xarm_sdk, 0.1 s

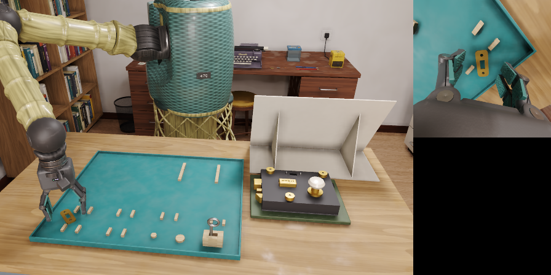R 708 -513 36, -1 0 -100, 8 -100 0, 75. Base. Camera 1492 -305 641, -85 21 -48, 24 97 0
arm.set_servo_cartesian([708.1, -513.3, 35.9, 179.9, 0.3, 4.8])
arm.set_gripper_position(568)
base.move(0.0, 0.0, 0.0)

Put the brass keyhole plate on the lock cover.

arm.set_servo_cartesian([707.7, -511.6, 37.7, 179.7, 0.2, -3.7])
arm.set_gripper_position(566)
